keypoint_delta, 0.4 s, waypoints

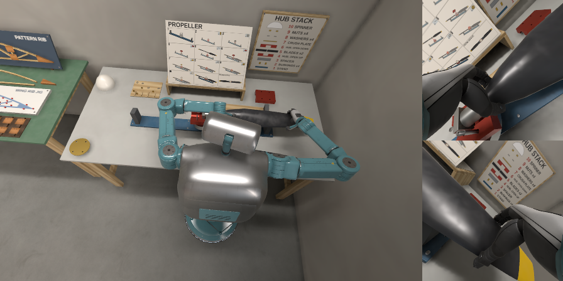R 549 1047 724, 2 97 26, 5 -26 97, 86, tips 15 -10 124, 20 94 126, 4 88 125. L 103 1049 749, 1 100 -4, -6 -4 -100, 41, tips 16 -16 124, 22 -72 125, 4 -72 125. Base. Camera 1199, 4 88 47, 100 -4 0

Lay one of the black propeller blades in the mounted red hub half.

R502508500502497513501505484t503535503i500477500m500488498 L504507499500501515498500486t504462488i498522494m499513496
